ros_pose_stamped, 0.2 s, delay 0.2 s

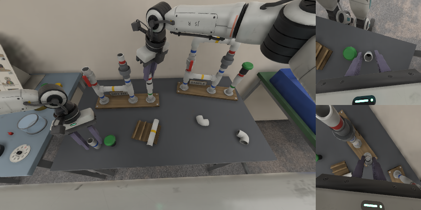R 586 24 193, 18 18 -97, 71 -71 0, 25. L 319 274 51, -24 -10 -96, -42 91 1, 44. Base. Head -2 54. Camera 143 -3 571, 58 -2 -81, -4 -100 0
right_pose: {position: {x: 0.5862, y: 0.0239, z: 0.1925}, orientation: {x: -0.916, y: -0.380, z: -0.117, w: 0.051}}
right_gripper: {position: 0.0254}
left_pose: {position: {x: 0.3186, y: 0.2740, z: 0.0515}, orientation: {x: 0.211, y: -0.968, z: 0.025, w: 0.131}}
left_gripper: {position: 0.0444}
base: {forward: 0.0000, left: 0.0000, turn_left: 0.000}
head: {pan: -0.039, tilt: 0.950}

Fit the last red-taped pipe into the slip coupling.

right_pose: {position: {x: 0.5863, y: 0.0241, z: 0.1772}, orientation: {x: -0.916, y: -0.381, z: -0.119, w: 0.051}}
right_gripper: {position: 0.0015}
left_pose: {position: {x: 0.3175, y: 0.2737, z: 0.0425}, orientation: {x: 0.211, y: -0.969, z: 0.026, w: 0.129}}
